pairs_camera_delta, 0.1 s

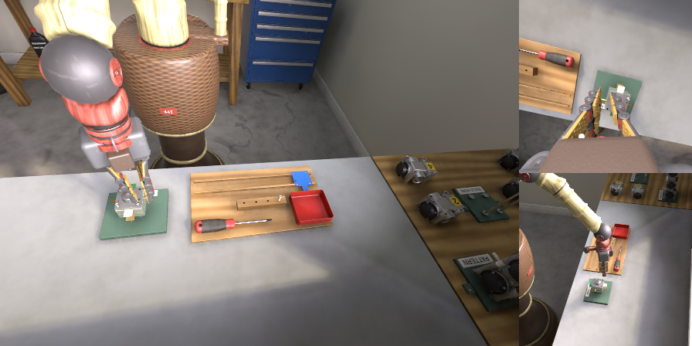R -260 42 523, -12 62 77, -88 29 -37, 18. Camera 601, 13 -62 -77

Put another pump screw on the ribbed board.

position x=-17 y=+12 z=+8 rotation rx=-0.6 ry=+2.8 rz=+4.4
